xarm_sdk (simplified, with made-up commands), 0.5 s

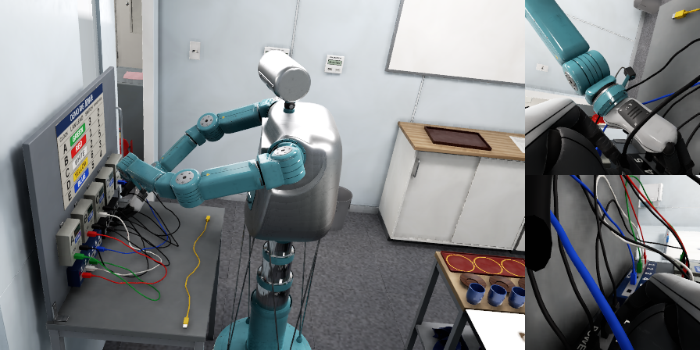R 629 -62 79, 73 4 -68, -9 99 -4, 14, tips 18 27 124, 15 67 125, 7 45 64. L 597 -29 209, 46 -14 -88, 27 96 0, 1, tips 15 -35 124, 16 -57 126, 7 -45 63. Base. Camera 166 1502 1138, -4 -89 -46, -99 -1 10
right.set_servo_cartesian([629.4, -62.2, 78.9, -176.5, 46.7, -172.2])
right.set_gripper_position(122)
right.move_thumb(18.1, 27.2, 123.8)
right.move_index(15.0, 67.1, 125.2)
right.move_middle(6.6, 44.7, 64.3)
left.set_servo_cartesian([596.7, -29.4, 208.6, -179.8, 28.9, 164.2])
left.set_gripper_position(7)
left.move_thumb(15.5, -35.3, 124.2)
left.move_index(15.8, -57.4, 126.1)
left.move_middle(6.5, -44.8, 62.6)
base.move(0.0, 0.0, 0.0)

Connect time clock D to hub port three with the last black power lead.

right.set_servo_cartesian([556.0, -59.1, 156.5, -177.3, 48.3, -168.9])
right.set_gripper_position(116)
right.move_thumb(15.9, 26.3, 124.7)
right.move_index(15.1, 66.8, 125.2)
right.move_middle(6.6, 43.5, 74.1)
left.set_servo_cartesian([596.5, -29.6, 208.7, -179.8, 28.9, 164.2])
left.set_gripper_position(0)
left.move_thumb(16.5, -43.8, 122.1)
left.move_index(17.0, -48.1, 123.0)
left.move_middle(6.5, -44.8, 62.5)
